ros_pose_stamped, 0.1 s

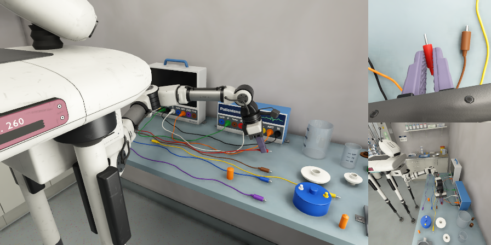R 710 -325 65, 10 -39 -92, -97 -25 0, 10. Base. Camera -103 -472 535, 77 47 -42, 51 -86 -2
pose: {position: {x: 0.7096, y: -0.3250, z: 0.0646}, orientation: {x: 0.773, y: -0.601, z: 0.161, w: 0.126}}
gripper: {position: 0.0105}
base: {forward: 0.0000, left: 0.0000, turn_left: 0.000}

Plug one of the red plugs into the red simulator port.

pose: {position: {x: 0.7242, y: -0.3084, z: 0.0766}, orientation: {x: 0.817, y: -0.539, z: 0.170, w: 0.113}}
gripper: {position: 0.0000}
